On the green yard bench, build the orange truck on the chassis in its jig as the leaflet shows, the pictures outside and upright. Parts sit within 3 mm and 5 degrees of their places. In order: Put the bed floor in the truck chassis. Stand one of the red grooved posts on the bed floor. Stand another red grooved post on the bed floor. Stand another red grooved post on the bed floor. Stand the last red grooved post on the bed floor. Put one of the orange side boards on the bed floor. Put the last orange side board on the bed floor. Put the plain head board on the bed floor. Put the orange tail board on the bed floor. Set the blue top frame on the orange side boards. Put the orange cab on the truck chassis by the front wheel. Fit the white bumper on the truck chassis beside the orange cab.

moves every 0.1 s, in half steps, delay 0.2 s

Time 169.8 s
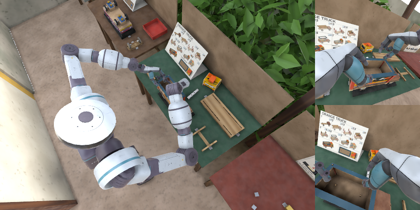C564 R515840443480596521583505555020t521529653i523586655m509554593e518839313 L475845463540566437416499446029t521476653i522407655m509446593e325772485

R548476378504474537500 L525500498500490500500
R548480372510474535500 L523502499500490500500
R547486370515476533500 L523500501500488500500e519506506
R544492369522478526500 L523502501500488500500e519508506
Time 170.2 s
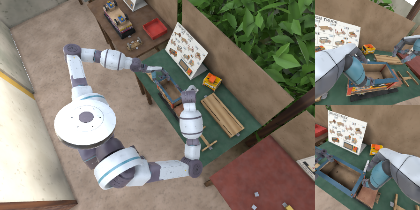C564 R523834417453587516567523570020t521529653i523586655m509554593e522839291 L482845463544567440420499440043t522486653i521398655m509446593e329774486

R546496368525480523500 L524500502500486500500e516512505
R546502366528484520500 L528506501498484501500
R546506368533486516500 L536506501500480500500
R541514378533488510500 L547508501500474500500
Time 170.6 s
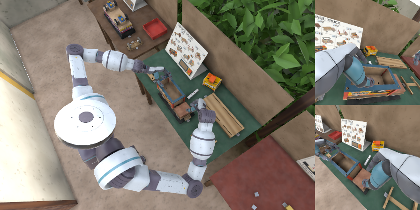C564 R532832390438575523553519583020t521529653i523586655m509554593e516843262 L487845464550567445427499432043t522486653i521398655m509446593e332777487

R536518393530492507500 L556510502500466500500
R526522421523496505500e448518439 L571514504499456498500
R519526449514496504500e459518467 L583518504499448498500e589588502
R509518476507498502500 L592518503499444498500
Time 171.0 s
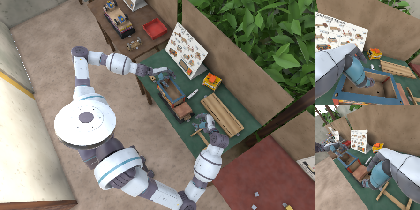C564 R538833370433567533548504588020t521529653i523586655m509554593e504846242 L497847465560567456441499419044t522486653i521398655m509446593e342788488

R504508492 L594518504500444500500
L596520502500442500500
L597520501500440500500e659600465
L599520498501438502500e672590453
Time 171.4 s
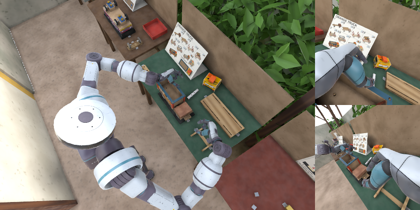C564 R539836365432564536547500588020t521529653i523586655m509554593e501848241 L516850467573566481476499403044t522486653i521398655m509446593e366809485

L601520498503438501500e678580438
R502500499 L601520498503438501500e679566425
L601524498501440502500e678552415
L601522500501440502500e677534405
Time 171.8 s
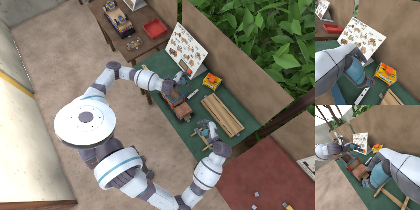C564 R539836365432564535547500588020t521529653i523586655m509554593e501848241 L537853469575565514518500402044t522486653i521398655m509446593e401825474

L601522500503442501500e673518393
R500500500500500500500 L599522500503446501500e665500387
L595526500501450502500e655486384
L581524502501458502500e635474393
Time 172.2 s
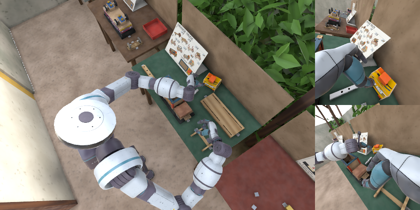C564 R539836365432564535547500588020t521529653i523586655m509554593e501848241 L557857471564564543556500417044t522486653i521398655m509446593e435829453

L566522503501466502500e612468405
L549522507501480502500
L534524507501490502500
L517516507
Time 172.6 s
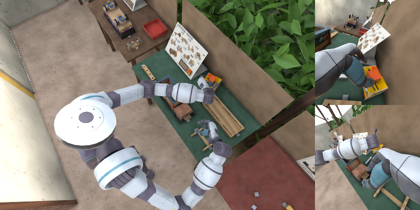C564 R540836365432564535547501589020t521529653i523586655m509554593e501848241 L574862473548564560578501437044t522486653i521398655m509446593e458824433

hold
hold
hold
hold
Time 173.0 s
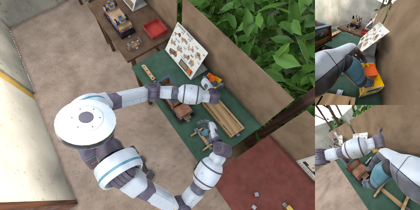C564 R539836365432564535547501588020t521529653i523586655m509554593e501848241 L576864474547563561579501438044t522486653i521398655m509446593e462823430

hold
hold
L503502501
hold
hold
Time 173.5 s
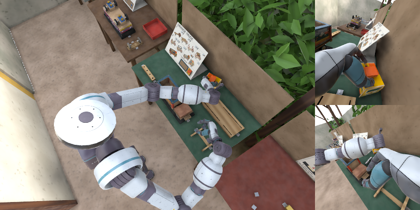C564 R539836365432564535547501588020t521529653i523586655m509554593e501848241 L576865474547564561579502438044t522486653i521398655m509446593e462822430

hold
L502504506
L506508511502500499500t500497500i500502500
L511510515502498499500t500494500i500505500
L515510518502498499500i500505500
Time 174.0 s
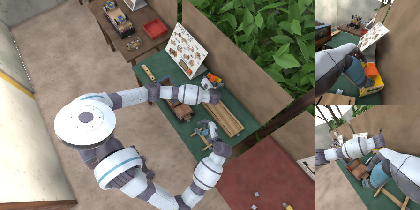C564 R539836365432564535547500588020t521529653i523586655m509554593e501848241 L577865475547563561579502438043t522485653i521398655m509446593e462822429

L512514517502498499500t499500500i500501500
L509518514t500494500i501506500m500500498
L508518510t499500500i500501500m499500500
R500498500 L505512509t500496500i500505500
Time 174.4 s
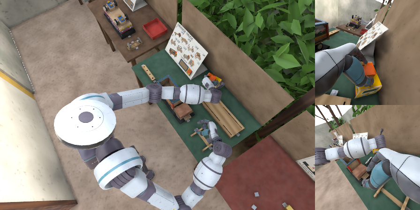C564 R540836365432564535547501588020t521529653i523586655m509554593e501848241 L579869479546562563579502439036t521481653i522403655m509446593e466820425

L503508503t499501500i499499500m500500501
L501508502
Lt498502500
Lt498500500i500501500
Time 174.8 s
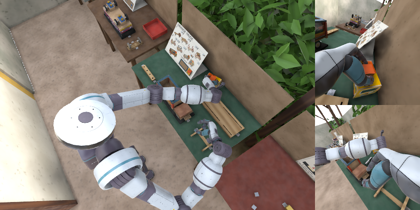C564 R539836365432564535547500588020t521529653i523586655m509554593e501848241 L580869480547562563579502439032t523478653i522405655m508446593e467819424

Lt498496500i500505500
hold
Lt498496500i500505500
Lt498496500i500505500
Lt498496500i500506500
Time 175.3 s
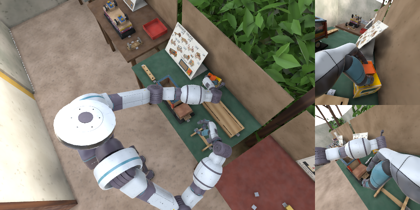C564 R539836365432564535547500588020t521529653i523586655m509554593e501848241 L580869480547562563579502439029t523476653i522409655m508446593e467820424

Lt498495500i500501500
Lt498495500
Lt498495500
Lt498495500
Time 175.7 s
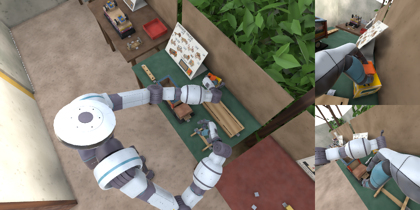C564 R539836365432564535547500588020t521529653i523586655m509554593e501848241 L580869480547562563579502439025t524473654i522410655m508446593e467820424

Lt498499499i500502499
Lt498491498i501511498m500500498
Lt499482496i502519496m500501496
Lt500475493i503524494m500500496
Lm500500496
Lm500500496
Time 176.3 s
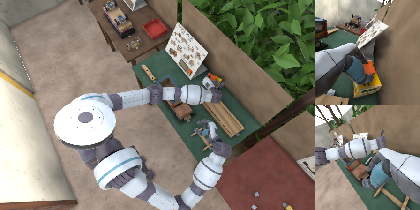C564 R539836365432564535547500588020t521529653i523586655m509554593e501848241 L580869480547562563579502439021t524470653i523412654m509446589e467820424

L501504502t500477494m500500496
L501496502m500500496
L501486502
L500476500t500480495i503521495m500500496
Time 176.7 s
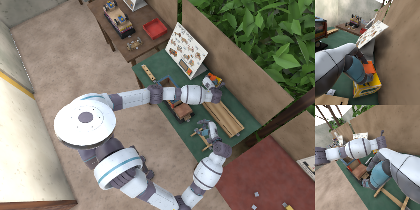C564 R539836365432564535547500588020t521529653i523586655m509554593e501848241 L580869480547562563579502439021t524470653i522412654m509446585e467820424

L499472498t500487497i502514497
L499482498t500490498i501510498m500499497
Lt501488498i502513498m500499498
Lt501485497i502515497
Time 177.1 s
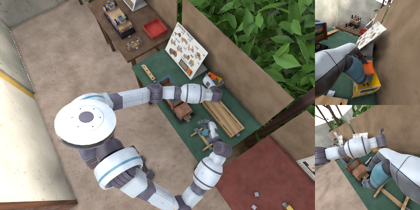C564 R539836365432564535547500588020t521529653i523586655m509554593e501848241 L580864480546562563579502439021t522470653i522411654m509445580e466819426

L500502500t502482496i503518497m500499499
L500498500t502478494i503521495
L498482501t502476493i503523494
L498460501t503476494e494488521
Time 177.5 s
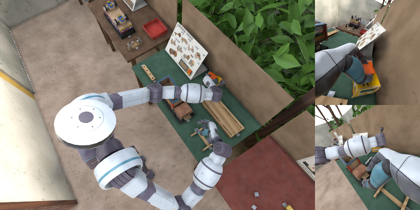C564 R540836365432564535547500588020t521529653i523586655m509554593e501848241 L580864480546562563579502439022t522470653i522412655m509444578e466819426

L494436500500506500500t503477494e479488545
L491418499500516500500e464492563
L494400502500526500500e454488577
L499386504500534500500e452478582
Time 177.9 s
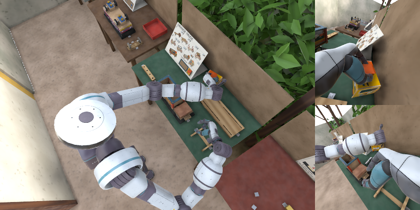C564 R540836365432564536547500588020t521529653i523586655m509554593e501848241 L580855479548562561578502437022t522470653i522412655m509444578e462817434

L494380500500540500500e444476584
L483382487497542499500e434478586
L460394469499544498500e423486585
L441412450500544500500e413496580
